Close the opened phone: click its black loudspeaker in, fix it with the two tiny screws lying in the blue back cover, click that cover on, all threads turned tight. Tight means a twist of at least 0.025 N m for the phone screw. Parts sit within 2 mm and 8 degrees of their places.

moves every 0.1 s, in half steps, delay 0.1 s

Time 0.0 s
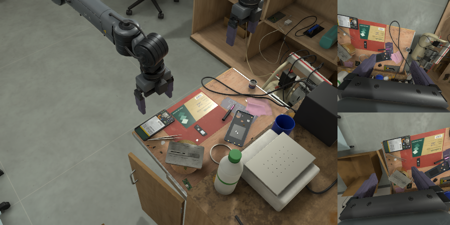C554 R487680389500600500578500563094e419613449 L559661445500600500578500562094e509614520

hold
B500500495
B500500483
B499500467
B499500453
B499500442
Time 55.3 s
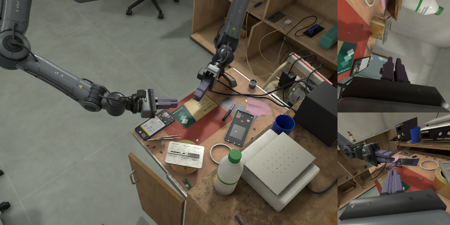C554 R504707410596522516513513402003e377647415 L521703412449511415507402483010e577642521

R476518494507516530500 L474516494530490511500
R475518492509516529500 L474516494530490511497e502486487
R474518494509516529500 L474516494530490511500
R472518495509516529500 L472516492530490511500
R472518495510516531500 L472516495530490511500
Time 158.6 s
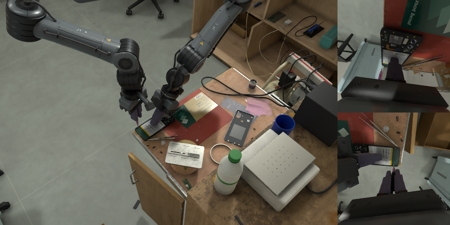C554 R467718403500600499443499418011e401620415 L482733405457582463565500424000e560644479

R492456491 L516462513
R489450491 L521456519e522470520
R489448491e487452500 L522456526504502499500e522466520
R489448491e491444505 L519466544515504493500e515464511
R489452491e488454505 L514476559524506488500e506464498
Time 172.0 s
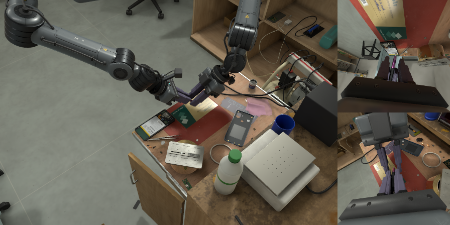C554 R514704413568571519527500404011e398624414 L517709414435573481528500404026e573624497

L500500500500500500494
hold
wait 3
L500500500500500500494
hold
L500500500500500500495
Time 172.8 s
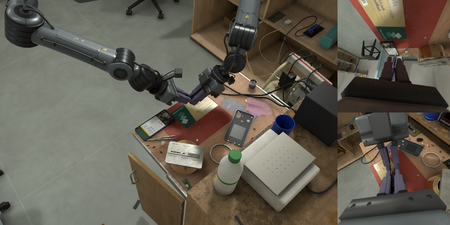C554 R514704413568571519527500404011e398624414 L517709414435573481528500404014e573624497

hold
L500500500500500500497
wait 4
R500500500500500500515
hold
hold
hold
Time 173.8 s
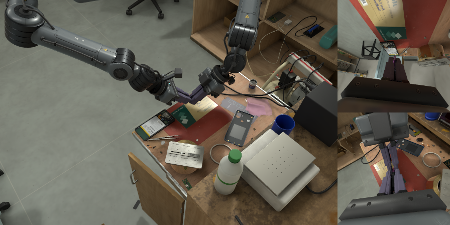C554 R514704413568571519527500404011e398624414 L517709414435573481528500404008e573624497

hold
hold
hold
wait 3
R475474492
R449448486500502500514 L501500502
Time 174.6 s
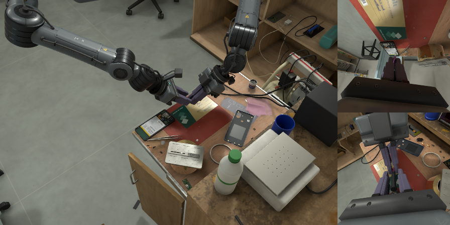C554 R513704413568571519527500404026e398624414 L517709414435574481528500404008e573624497

R440450482501506502500 L508506501503496495500
R447464487505512503500 L522512505508490491500
R455482493510520505500 L540518510511484485500
R457500499511526507500 L551524514514478480500
R457508499509530508500 L553526516516476479500
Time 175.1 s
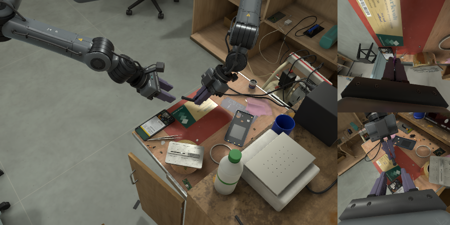C554 R499694410568572514514505401040e382617411 L524712415444580480537503407008e574624498

R459510498512532508500 L554526514516478479500
R459510498512532508500 L554524514516478479500e499486496
R459510498512532508500 L554524514515476477500
R457510499512532508500 L554524514515478477500
R457510499511532509500e476492502 L554526517517478477500
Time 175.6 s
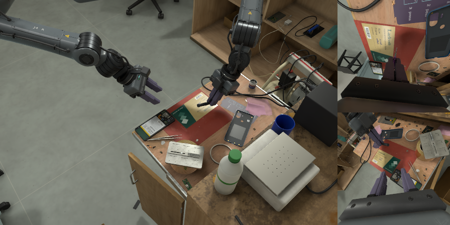C554 R487696409565576501483516403040e372617411 L539719420466593483558506419008e574621498

R457510499511532509500 L554524517516476479500e496496485
R457510499512532508500 L555522516515476477500e494496484
R459512498512532508500 L555522516515478477500e493498477
R456514501511532509500 L552526518516478479500
R457508499511532509500 L547526515514480480500
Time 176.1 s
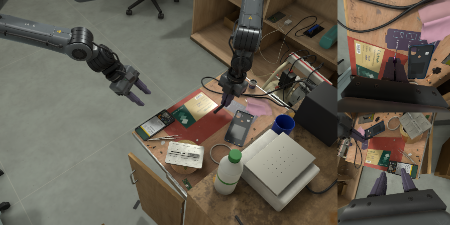C554 R475699409557582491452524415040e366616412 L554726424489599492575503434008e572621494

R457510499512532508500 L539530512513484484500
R457510499512532508500 L524532506508490491500
R456510501512532508500 L510536505503496495500
R457510502512532508500 L503530503
R456510501511532509500 L500518500
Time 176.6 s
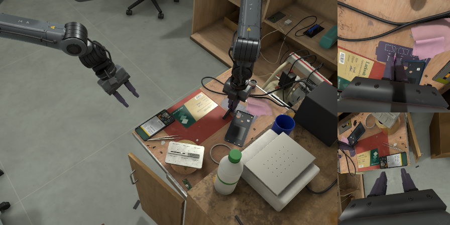C554 R463702409547587484427528438040e361616412 L562735427500600500582500443008e569625489

R456510501511532509500 L502508499
R456510501512532508500
R457510502512532508500 L500500500
R457510502512532508500
R456510501511532509500
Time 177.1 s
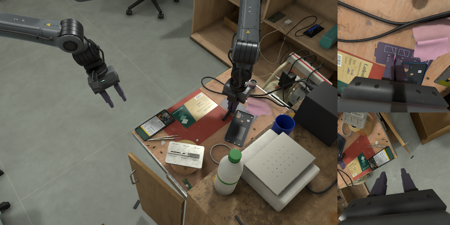C554 R450705410534592482410527467040e358616413 L562736426500600500582500443008e569626488

R456510503512532511500
R456510503513532510500
R457510502512532508500
R456510503512532508500
R456510503512532508500
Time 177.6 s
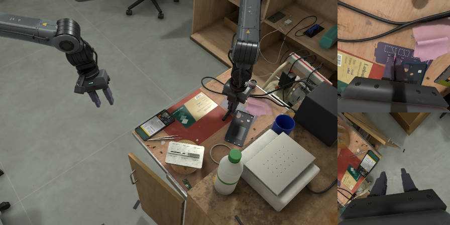C554 R438708411521596484402521500040e355616414 L562736426500600500582500443008e569626488

R456510503511532509500e494496502
R457510505511532509500e490494503 Le500498500
R457508505512532508500
R456508503512532508500
R457510502512532508500
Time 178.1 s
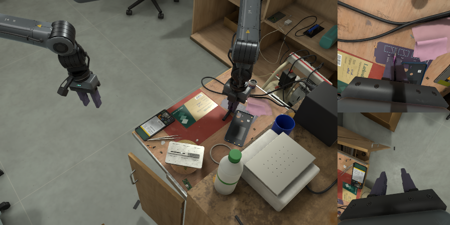C554 R425710412509599490406512532040e351616415 L562736426500600500582499443008e569626488

R457510505511532509500
R457510505511532509500
R461508504512528508500e488492505
R476504502507518505500e497486503
hold
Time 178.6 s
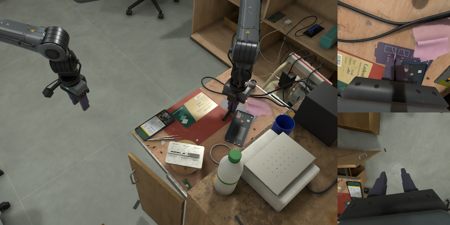C554 R414713413500600500419500558040e347617416 L562736427500600500582500443008e569626488

hold
hold
L500500500500498500509
hold
L500500500500500500500
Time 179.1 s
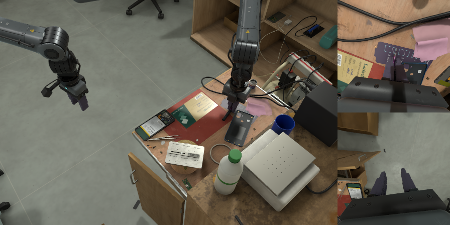C554 R414713413500600500419500559040e347616416 L562736426500600500582500443008e569626488

hold
hold
hold
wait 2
R485520513501506502500 L498476501
R472538526501512502500 L497452503
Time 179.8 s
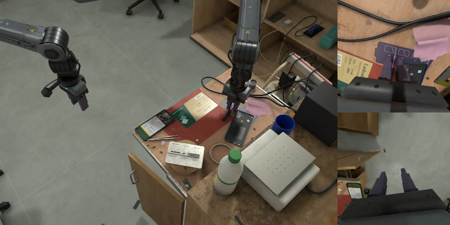C554 R414713413500600500420500559040e347616416 L562736427500600500582500443017e569626488

R469544532500514500500 L494440508
R468544530499514498500 L489434515e514464525
R466544531500516500500 L484430521500502500500e512464529
R466542531500516500500 L479434525501506502515e512466529
R468542530500514500500 L478448524501512502500e510474528
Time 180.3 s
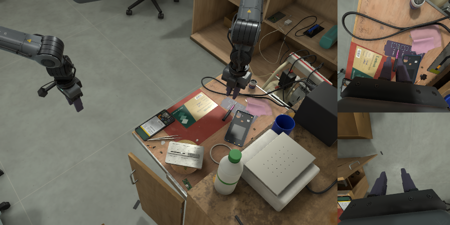C554 R405726422499600500429499570040e340623419 L559718430500600499582499442017e572618495

R468544530500514500500 L478464521500518500500e506484519
R468544530500514500500 L477480522502526499500
R468540530500514500500 L477488519500532500500
R468542530500514500500 L480496520501534502500
R468544530500514500500 L480496520501534502500
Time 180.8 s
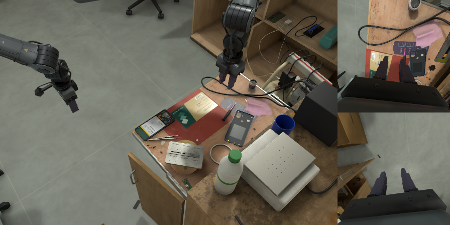C554 R396737430499600500439499579040e333630423 L552710436500600499566499425032e574613500

R468544530500516500500 L477496519500536500500
R468542530499516498500 L477496519500536500500
R468542530499514498500e476516521 L477496519500534500500
R468542530500514500500 L477496519500534500500
R469542529500514500500 L480496520500534500500
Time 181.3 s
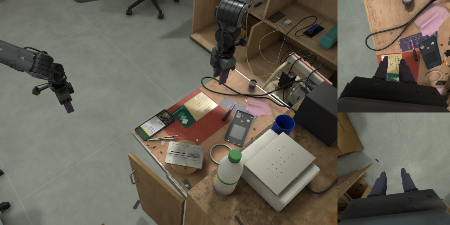C554 R387750439500600500451500587040e326637429 L546709442500600499537500407032e575613503

R468544530500514500500e467532536 L480496520500534500500
R466544531500514500500 L477496519500534500500
R466542531500514500500 L477496519500534500500
R469542529500514500500 L479496518500534500500
R469542529500516500500 L479494518500534500500e498490501
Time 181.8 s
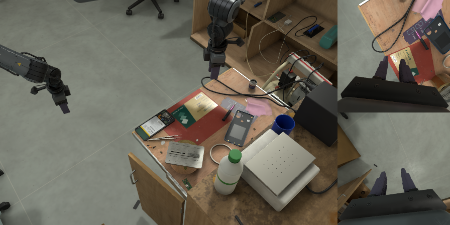C554 R378762448499600500464499593040e320644437 L540708447500600499504499400032e576612506

R468542530499516498500e476520534 L478494521500534500500
R466542531499514498500e474522538 L477496519501534502500
R466542531500514500500 L477498519501534502500
R469542529500514500500 L479494518500536500500
R469542529500514500500 L480494520500534500500
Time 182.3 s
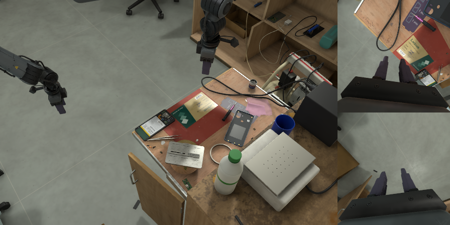C554 R369774456499600500478500598040e315649444 L534707453499600500471500404032e576611507

R468542530500514500500 L478496521500534500500
R468544530500514500500e491522526 L477496519500534500500
R468542530499514498500e491522529 L479496518500534500500
R466542531499516498500e495520522 L480496520502534499500
R468542530500516500500 L478496521502534499500
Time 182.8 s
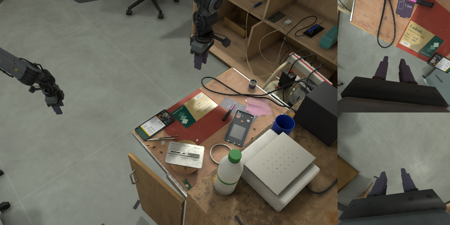C554 R360786464500600500492500600040e313655450 L528705458500600500441500419032e576610507

R469542529500514500500 L477496519500534500500
R471542530500514500500 L477496519500536500500
R469542532500514500500 L477496519500536500500
R468542530500514500500 L479496518501534502500e500492497
R468542530500514500500 L480496520501534502500e496490495
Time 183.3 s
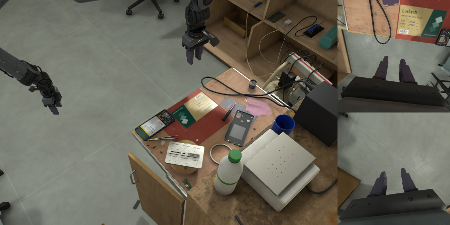C554 R351798473500600500506500600040e314662455 L522704464500600500417500444032e576610506

R468542530500514500500 L479494518500534500500
R469542532500516500500 L477496519500534500500
R469540529500514500500 L479496518500532500500
R482524516500508500500 L489498512500518500500
R495506504 L497500503500506500500
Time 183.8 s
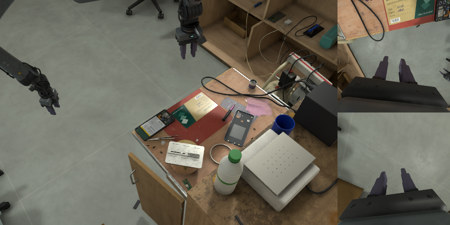C554 R342810481500600501519499598040e317670460 L516703469500600500404500472032e575608504

hold
hold
hold
hold
hold
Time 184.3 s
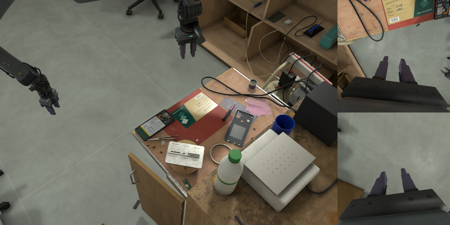C554 R342810481500600501520500598040e317670460 L516703469500600500404500473032e575608504

R506502498499500498500
R513504497500498497500
R520508496500496497500e505508506
R530510493499496496500e505512512
R537512495499496496500e504516515
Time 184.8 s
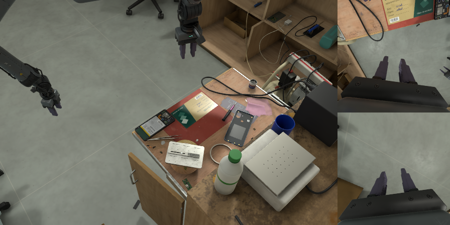C554 R346811480501600500518500598040e318671461 L516703469500600500404500473032e575608504

R542512491498496494500e506518519
R543514489498496494500e504518523
R545514488498494494500e506522526
R546514487498494494500e506522529
R544514484499496496500e506522535
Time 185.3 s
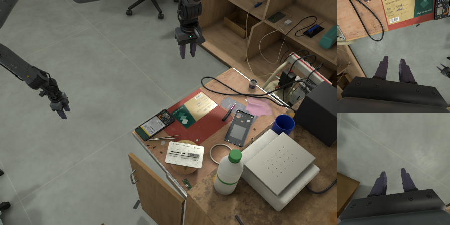C554 R358815477507600498513501599040e319676466 L516703469500600500404500473032e575608504

R540514485499498496500e504522539
R531512487497498497500e504520541
R520512486497498497500e503518544
R510512487499500498500e503516547
R498510488e502514548
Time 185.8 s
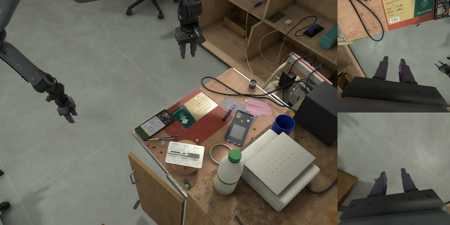C554 R366818473510599497511502599040e321682477 L516703469500600500404500473032e575608504

R488508492498502501500e500510550
R475508495500504503500e500508550
R465508499500504503500e499506548
R456508503501504504500e499502548
R450506509502504506500e498500547
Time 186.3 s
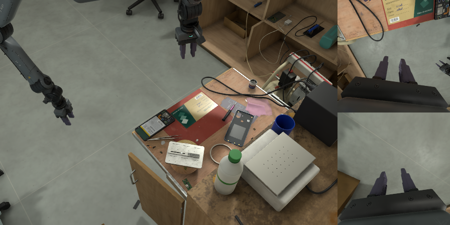C554 R360821471508600497514502599040e321685491 L516703469500600500404500473032e575608504

R448504513502504506500e498498544
R446502514501504504500e498496541
R445500515502504506500e497494537
R448500516502504506500e497496531
R455500515501504504500e496496527
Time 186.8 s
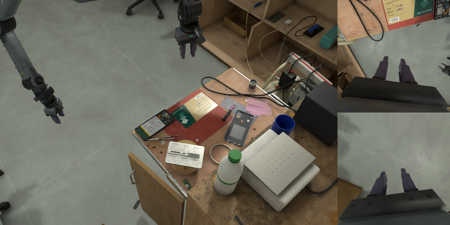C554 R345822475503600499518500598040e320684503 L516703469500600500404500473032e575608504

R463498513501502504500e497494521
R474498509e499496514
R484498506501502502500e501498510
Re501500504 L500500500
hold
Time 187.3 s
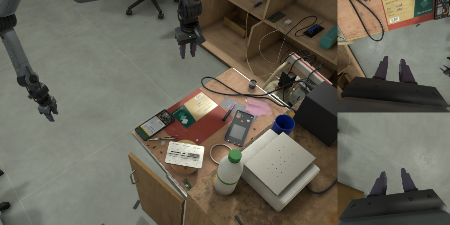C554 R337821478500600500519500598040e320683508 L516703469500600500404500473032e575608504

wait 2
B500500503
B500500509
B500500517
B500500525
B500500532
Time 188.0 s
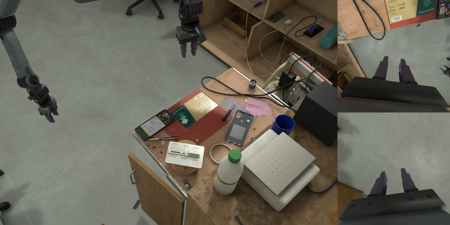C554 R339821476500600500517500599040e320683505 L518703472500600500405500470032e575608508

B500500539
B500500547
B500500553
B500500559
B500500564
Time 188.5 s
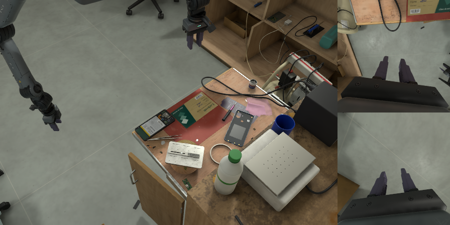C554 R348821461500600500501500600040e325683487 L525703486500600500411500455032e576608531

B500500568
B500500572
B500500576
B500500578
B500500579
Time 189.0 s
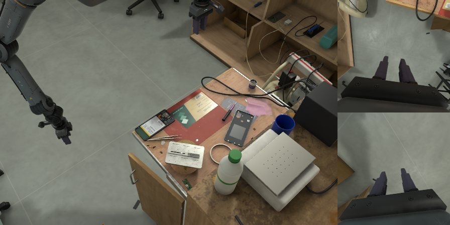C554 R367821440500600500474500596040e338683459 L531703512500600500426500433032e568608569

B500500580
B500500581
B500500580
B500500578
B500500575
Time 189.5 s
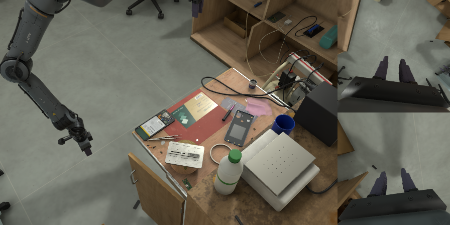C554 R396821424500600500445500584040e362683433 L529703543500600500450500413032e547608609

B500500572
B500500569
B500500565
B500500559
B500500553
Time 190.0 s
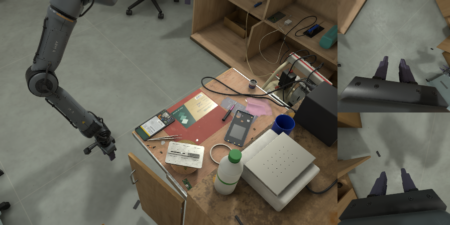C554 R424821418500600500424500565040e390683417 L520703569500600500476500403032e519608637

B500500546
B500500540
B500500533
B500500525
B500500517
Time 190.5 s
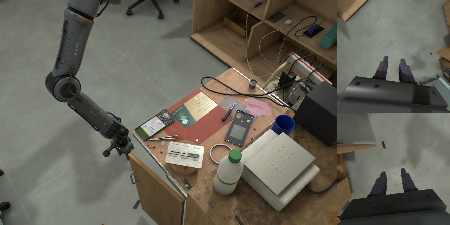C554 R442821418500600500414500551040e408683411 L511703583500600500493500400032e498608650

R499500498 B500500509
hold
hold
hold
R500504500 L500504500
